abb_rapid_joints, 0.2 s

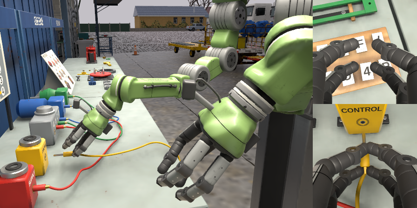R joints -28 10 50 38 -4 -70 143, 696 35 65, 69 -1 -72, -2 -100 -1, 0, tips 18 0 146, 18 8 148, -18 9 146, -18 -9 146. L joints 51 -15 85 49 78 -122 78, 494 480 200, 62 -16 -77, -25 -97 0, 16, tips 18 16 147, 18 -16 147, -18 -16 147, -18 16 146. Torso joints 737. Base. Camera 596 829 427, -20 -94 -28, -98 21 -1
T_ROB_R: MoveAbsJ [-27.9,9.7,49.8,37.9,-3.5,-69.8,143.5], vmax, fine, tool0;
T_ROB_R: g_MoveTo 0.0;
T_ROB_R: Set_thumb [18.4,-0.4,145.6];
T_ROB_R: Set_index [18.4,7.6,147.7];
T_ROB_R: Set_middle [-18.4,9.0,145.9];
T_ROB_R: Set_ring [-18.4,-9.3,145.7];
T_ROB_L: MoveAbsJ [51.5,-15.2,84.9,49.4,78.2,-121.6,78.2], vmax, fine, tool0;
T_ROB_L: g_MoveTo 16.2;
T_ROB_L: Set_thumb [18.4,16.0,146.5];
T_ROB_L: Set_index [18.4,-16.2,146.6];
T_ROB_L: Set_middle [-18.4,-16.2,146.5];
T_ROB_L: Set_ring [-18.4,15.8,146.4];
Set_torso [737.1];
Set_base [0.0,0.0,0.0];

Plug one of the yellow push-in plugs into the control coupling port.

T_ROB_R: MoveAbsJ [-27.7,10.9,49.1,37.2,-3.6,-69.4,143.3], vmax, fine, tool0;
T_ROB_R: Set_thumb [18.4,40.3,107.7];
T_ROB_R: Set_index [18.4,-48.3,85.9];
T_ROB_R: Set_middle [-18.4,-43.9,91.0];
T_ROB_R: Set_ring [-18.4,43.4,91.9];
T_ROB_L: MoveAbsJ [51.4,-15.1,84.9,49.3,78.2,-121.6,78.2], vmax, fine, tool0;
T_ROB_L: g_MoveTo 16.5;
T_ROB_L: Set_thumb [18.4,15.8,146.7];
T_ROB_L: Set_index [18.4,-16.5,146.8];
T_ROB_L: Set_middle [-18.4,-16.1,146.3];
T_ROB_L: Set_ring [-18.4,15.7,146.4];
Set_base [0.0,-0.2,0.0];
